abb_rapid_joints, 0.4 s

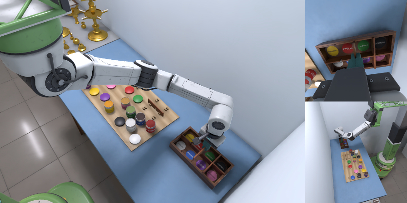R joints -8 56 85 72 -56 -84 -66, 752 -302 91, 0 0 -100, 2 -100 0, 4. Torso joints 554. Base. Camera 279 -462 935, 42 47 -78, 77 -64 3
MoveAbsJ [-8.0,55.7,84.7,72.1,-55.7,-84.1,-65.7], vmax, fine, tool0;
g_MoveTo 4.0;
Set_torso [554.2];
Set_base [0.0,0.0,0.0];

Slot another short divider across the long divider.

MoveAbsJ [-7.7,54.5,85.0,70.7,-54.8,-82.7,-65.0], vmax, fine, tool0;
g_MoveTo 0.0;
